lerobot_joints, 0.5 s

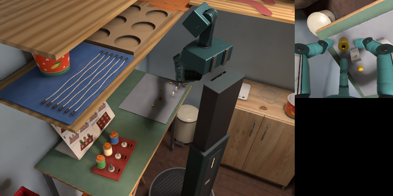R joints 41 43 46 -39 -83 -97, 438 -401 933, 0 0 -100, 51 86 0, 49, tips 0 -33 152, 28 16 153, -28 16 152. Torso joints 794. Base. Camera -610 916 2223, 56 -50 -66, -66 -75 1
{"j1.pos": 40.9, "j2.pos": 42.9, "j3.pos": 46.3, "j4.pos": -39.4, "j5.pos": -82.6, "j6.pos": -97.4, "grip.pos": 33, "thumb_x.pos": 0.0, "thumb_y.pos": -33.1, "thumb_z.pos": 152.1, "index_x.pos": 28.3, "index_y.pos": 16.3, "index_z.pos": 152.5, "middle_x.pos": -28.3, "middle_y.pos": 16.3, "middle_z.pos": 152.2, "t1.pos": 794.0, "forward.pos": 0.0, "left.pos": 0.0, "turn_left.pos": 0.0}

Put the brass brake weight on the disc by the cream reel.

{"j1.pos": 40.8, "j2.pos": 44.7, "j3.pos": 37.7, "j4.pos": -40.2, "j5.pos": -77.4, "j6.pos": -92.8, "grip.pos": 22, "thumb_x.pos": 0.0, "thumb_y.pos": -25.3, "thumb_z.pos": 152.1, "index_x.pos": 19.6, "index_y.pos": 11.2, "index_z.pos": 152.5, "middle_x.pos": -20.9, "middle_y.pos": 12.4, "middle_z.pos": 152.2, "t1.pos": 794.0, "forward.pos": 0.0, "left.pos": 0.0, "turn_left.pos": 0.0}
